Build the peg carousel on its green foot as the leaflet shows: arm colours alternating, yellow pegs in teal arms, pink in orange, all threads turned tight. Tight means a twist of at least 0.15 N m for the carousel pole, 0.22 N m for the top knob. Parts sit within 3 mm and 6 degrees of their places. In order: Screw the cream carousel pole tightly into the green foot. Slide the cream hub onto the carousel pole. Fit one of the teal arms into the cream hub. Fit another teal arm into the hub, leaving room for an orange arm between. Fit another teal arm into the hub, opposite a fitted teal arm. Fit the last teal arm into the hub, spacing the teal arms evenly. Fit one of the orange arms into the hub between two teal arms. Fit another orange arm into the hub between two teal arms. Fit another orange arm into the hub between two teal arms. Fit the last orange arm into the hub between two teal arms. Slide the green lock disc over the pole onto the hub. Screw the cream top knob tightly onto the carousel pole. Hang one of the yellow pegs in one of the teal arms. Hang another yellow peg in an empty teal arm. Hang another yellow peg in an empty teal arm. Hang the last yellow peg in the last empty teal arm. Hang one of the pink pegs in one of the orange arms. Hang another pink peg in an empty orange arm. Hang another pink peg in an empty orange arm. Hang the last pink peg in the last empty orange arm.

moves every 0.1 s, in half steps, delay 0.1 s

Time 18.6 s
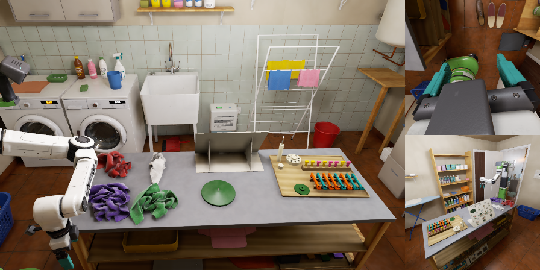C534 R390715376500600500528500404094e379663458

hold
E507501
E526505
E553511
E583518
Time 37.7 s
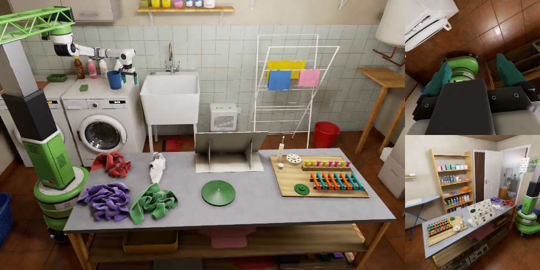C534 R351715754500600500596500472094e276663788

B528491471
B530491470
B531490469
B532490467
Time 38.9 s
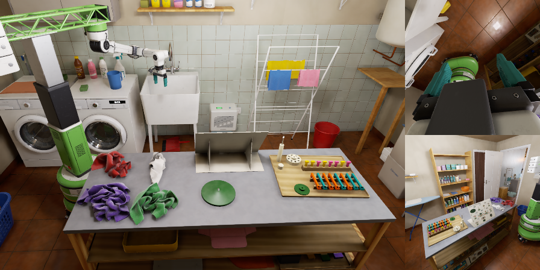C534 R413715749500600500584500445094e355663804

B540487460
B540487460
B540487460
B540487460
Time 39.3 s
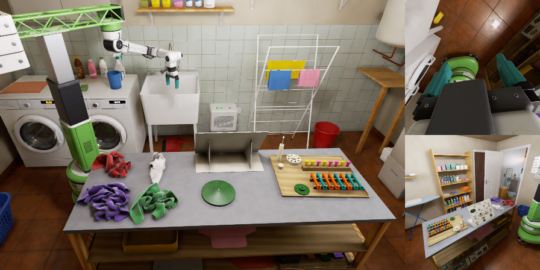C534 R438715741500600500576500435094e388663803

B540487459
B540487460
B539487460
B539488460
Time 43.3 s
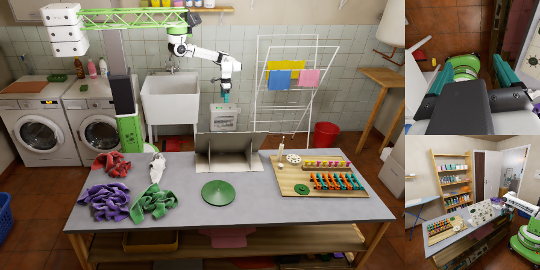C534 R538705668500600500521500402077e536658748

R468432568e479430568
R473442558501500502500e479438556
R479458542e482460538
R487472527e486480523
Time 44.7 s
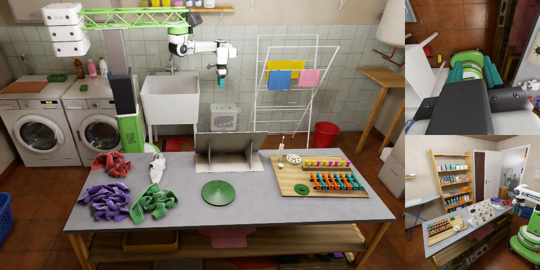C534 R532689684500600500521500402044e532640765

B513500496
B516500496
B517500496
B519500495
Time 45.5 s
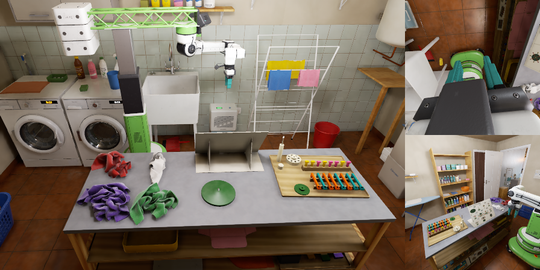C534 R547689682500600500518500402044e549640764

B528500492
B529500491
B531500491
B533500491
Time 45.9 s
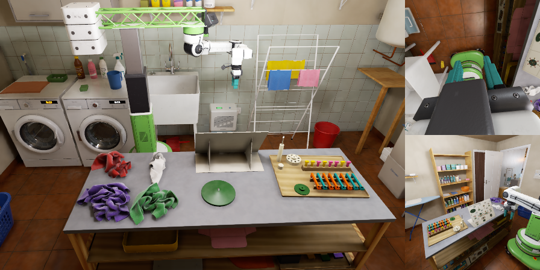C534 R558689680500600500515500401044e563640762

B534500490
B535500490
B536500490
B537500490
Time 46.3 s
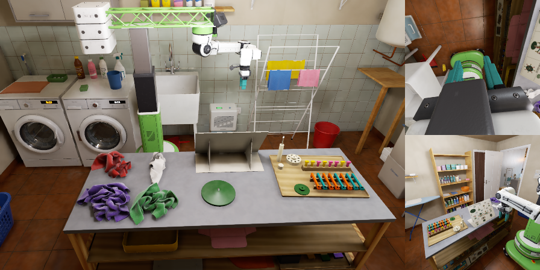C534 R573689678500600500513500401044e580640760

B538500489
B539500489
B540500489
B540500489
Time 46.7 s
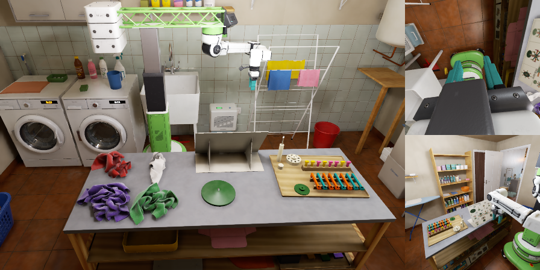C534 R589689675500600500509500400044e598640756

B540500489
B540500488
B541500488
B541500489
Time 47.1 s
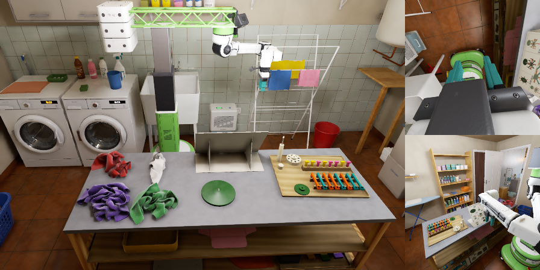C534 R606689671500600500506500400044e618640752

B540500489
B540500488
B540500489
B540500489
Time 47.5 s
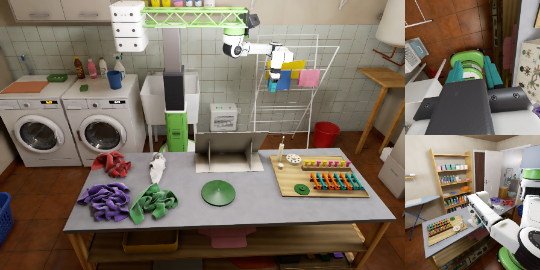C534 R623689666500600500502500400044e638640747

B539500489
B538500489
B537500489
B536500490
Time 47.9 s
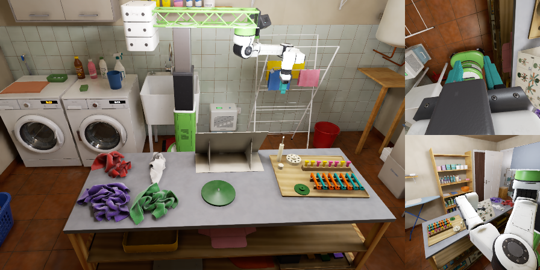C534 R639689662500600500499500400044e657640741

B535500490
B534500491
B533500491
B531500491
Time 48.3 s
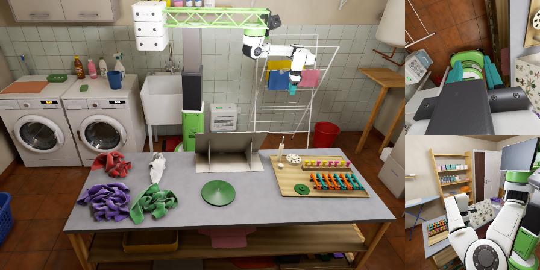C534 R653689657500600500496500400044e674640736

B530500492
B528500492
B527500492
B525500493
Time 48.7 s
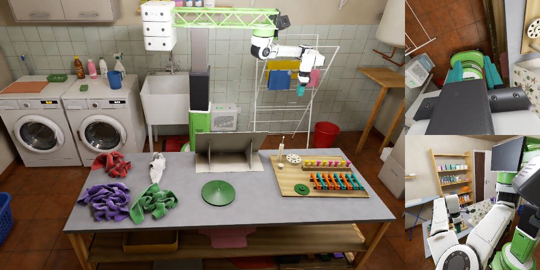C534 R664689653500600500493500400044e688640731

B523500494
B521500494
B519500494
B518500495
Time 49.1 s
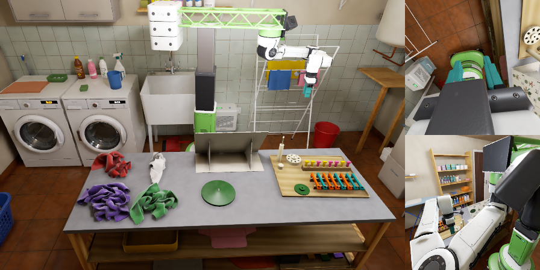C534 R675689648500600500491500400044e699640727

B516500496
B513500496
B511500497
B509500498
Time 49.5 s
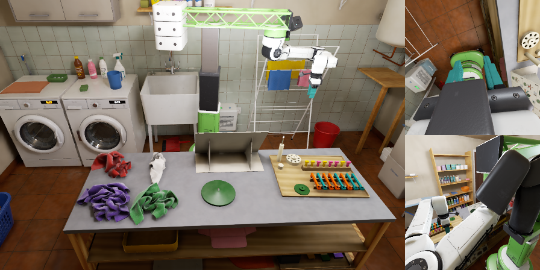C534 R680689646500600500490500401044e706640723

B506500498
B504500498
hold
B501500498
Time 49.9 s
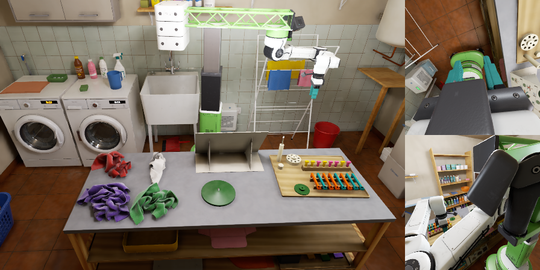C534 R683689644500600500489500401044e709640722

B502500491
B504500481
R500500500 B505501472
B506501463
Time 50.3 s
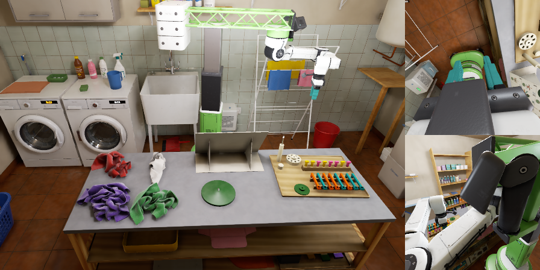C534 R683689640500600500486500401044e711640716

B508501454
B510501446
B511500440
B512500434
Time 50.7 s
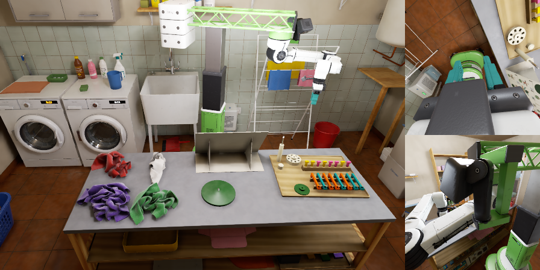C534 R676689620500600500472500404044e715640692

B513501429
B514501425
B514501423
B514501422
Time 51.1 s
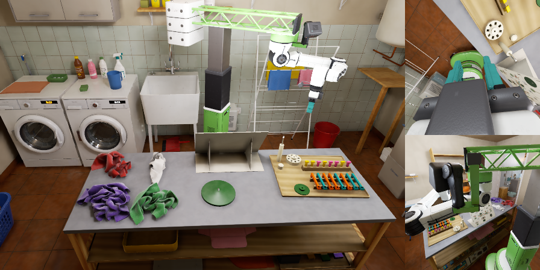C534 R661689592500600500452500412044e714640654

B515500421
B514500422
B514501425
B513501429
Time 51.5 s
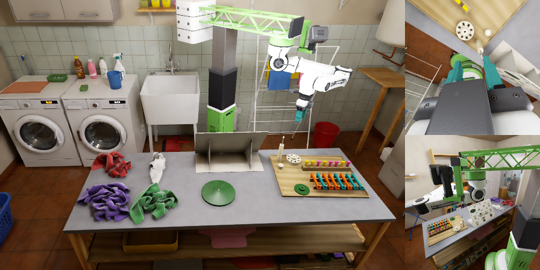C534 R636689565500600500432500427044e703640612

B512501433
B511501438
B510500445
B509500453
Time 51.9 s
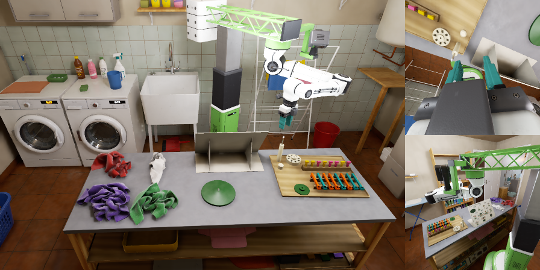C534 R611689547500600500418500443044e686640580

B507501462
B505501471
B504500479
B502500489
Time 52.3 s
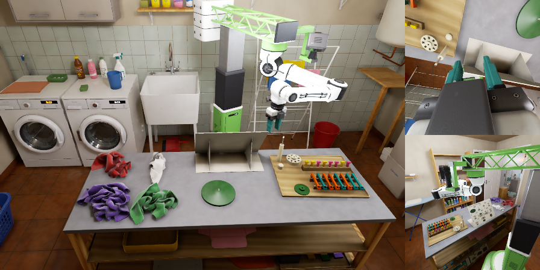C534 R595689540500600500412500453044e673640563

hold
hold
hold
R511508513500498500500
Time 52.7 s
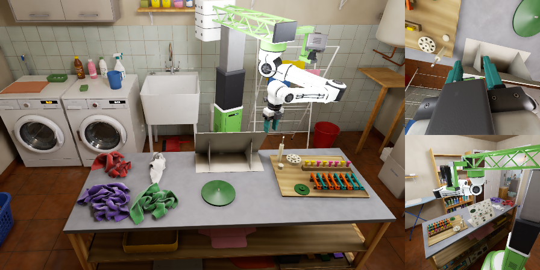C534 R592689539500600500411500455044e671640560

R526518527500492500500
R542530545500482500500
R554540558500470500500
R567548571500462500500e553530611
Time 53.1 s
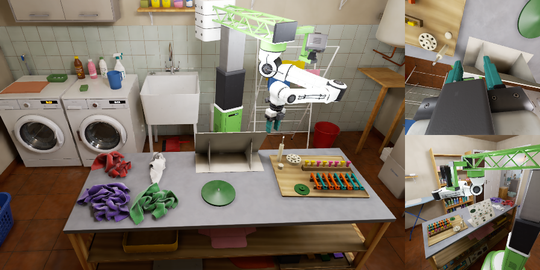C534 R597693544500600500414500449044e676643567

R573552577500456500500
R574554579500454500500
R571554578502456499500
R562554568502464499500
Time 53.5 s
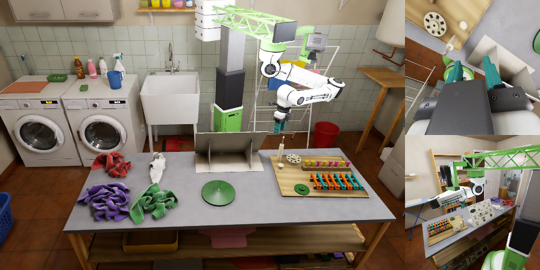C534 R612704560500600499434499425044e687651596

R552552557502472499500e505510627
R533544536500484500500e500502584
R516532516500494500500e496506541
R506518504
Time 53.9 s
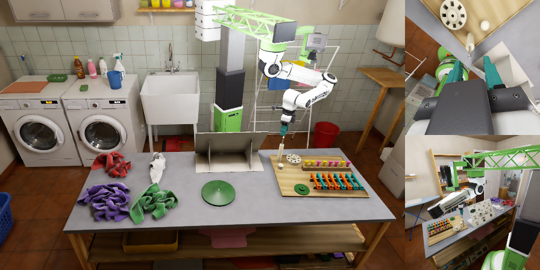C534 R623715572500600500452500412044e688654623

hold
hold
hold
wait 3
R497498499
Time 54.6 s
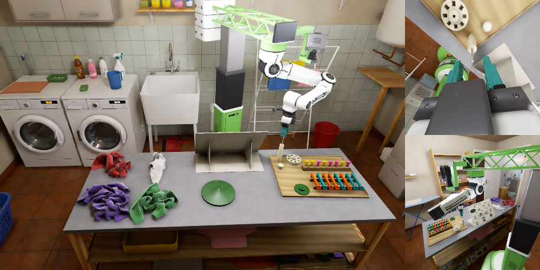C534 R624718573500600500452500412044e688655625

hold
hold
hold
R501518502
